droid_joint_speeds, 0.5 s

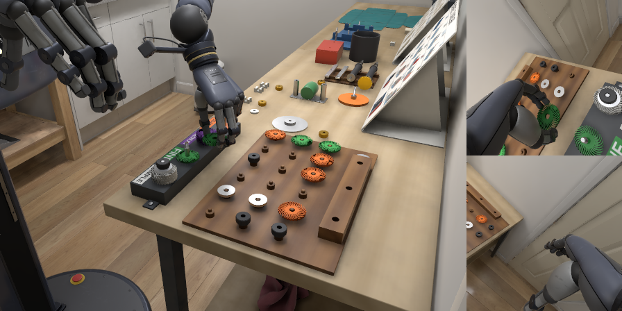R joints 97 70 -60 127 -97 97 -126, 440 -278 332, 0 0 -100, 100 0 0, 96, tips 15 -12 123, 21 106 124, 4 106 125, -13 107 122, -28 104 102. L joints 87 46 -99 122 55 -54 49, 476 76 98, 0 0 -100, -78 62 0, 43, tips 15 -16 124, 23 -74 125, 7 -74 125, -10 -41 58, -21 -41 53. Torso joints 716. Base. Camera 703 -587 472, -24 83 -51, 96 27 -1

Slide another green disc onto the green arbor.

[0.01, -0.01, 0.00, -0.01, 0.01, 0.01, 0.00, 0.00, 0.000, 0.000, 0.000, 0.000, 0.000, 0.000, 0.000, 0.000, 0.000, 0.000, 0.000, 0.000, 0.000, 0.000, 0.000, -0.07, 0.12, -0.04, 0.41, -0.31, -0.19, 0.34, 0.71, 0.000, 0.000, 0.000, 0.000, 0.000, 0.000, 0.000, 0.000, 0.000, -0.002, -0.004, -0.004, -0.001, -0.002, -0.003, -0.004, 0.000, 0.000, 0.000]
